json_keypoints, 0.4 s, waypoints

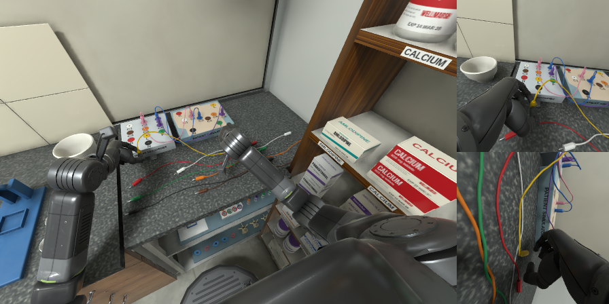R 535 -256 23, 31 -68 -67, 89 46 -5, 15, tips 17 26 106, 17 68 107, 6 44 74, -10 40 66, -21 39 60. L 531 96 89, 26 -62 -74, -92 -39 0, 2, tips 16 -34 106, 18 -58 108, 6 -45 64, -10 -43 56, -22 -42 51. Base. Camera 71 -29 531, 61 -25 -75, -37 -93 0
{"right": {"points": [497.9, -174.7, 103.6, 519.7, -263.9, 24.4, 550.7, -247.8, 22.5], "thumb": [17.4, 25.8, 106.1], "index": [17.3, 67.7, 107.5], "middle": [6.2, 43.9, 74.0], "ring": [-9.5, 39.8, 65.9], "little": [-21.3, 38.9, 60.0]}, "left": {"points": [500.1, 170.0, 178.5, 521.1, 91.7, 89.3, 541.7, 100.3, 89.3], "thumb": [16.5, -33.9, 106.2], "index": [18.3, -57.7, 108.2], "middle": [6.0, -44.7, 63.8], "ring": [-10.4, -42.5, 56.4], "little": [-21.7, -41.5, 51.4]}, "base": [0.0, 0.0, 0.000]}

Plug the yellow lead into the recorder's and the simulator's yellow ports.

{"right": {"points": [498.3, -173.9, 95.1, 520.1, -263.1, 15.8, 550.9, -247.2, 14.0], "thumb": [17.4, 26.8, 106.1], "index": [17.3, 66.3, 107.5], "middle": [6.7, 43.3, 73.9], "ring": [-9.6, 39.7, 65.8], "little": [-21.0, 38.2, 59.5]}, "left": {"points": [500.1, 170.3, 178.5, 522.1, 92.5, 89.3, 540.5, 100.2, 89.3], "thumb": [16.7, -36.7, 104.3], "index": [18.6, -54.5, 106.7], "middle": [6.0, -44.8, 64.0], "ring": [-10.6, -42.8, 56.1], "little": [-21.0, -40.7, 51.2]}}
